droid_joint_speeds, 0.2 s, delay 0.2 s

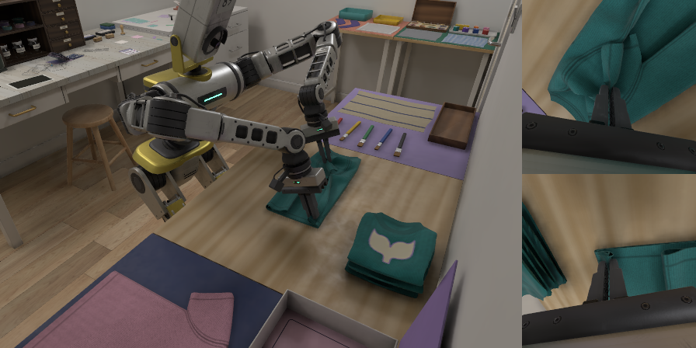R joints 114 21 -120 94 -89 57 -26, 530 -64 26, 37 7 -93, -91 -15 -38, 4. L joints 124 44 -126 125 -96 66 28, 420 183 33, 33 5 -94, -72 -63 -29, 5. Torso joints 240. Base. Camera 909 -738 660, -53 64 -56, 77 64 1

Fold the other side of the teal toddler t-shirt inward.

[-0.17, -0.19, 0.19, -0.64, 0.75, 0.52, -0.75, 0.63, -0.11, -0.02, 0.13, -0.47, 0.76, 0.11, -0.63, 0.63, 0.000, 0.000, 0.000, 0.00]
